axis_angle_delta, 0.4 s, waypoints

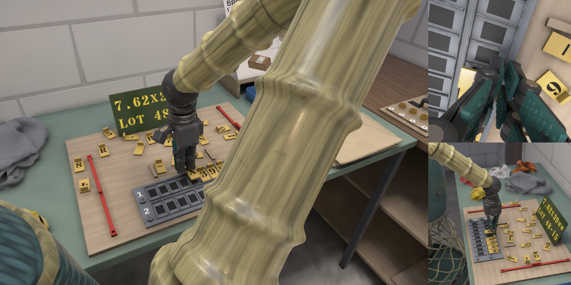R 598 -99 68, 0 0 -100, 78 62 0, 5. Base. Camera -9 -295 632, 78 15 -61, 21 -98 2

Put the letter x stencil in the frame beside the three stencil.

position: 0.1 -0.2 -0.7; gripper: 0.0
base: 0.0 0.0 0.0
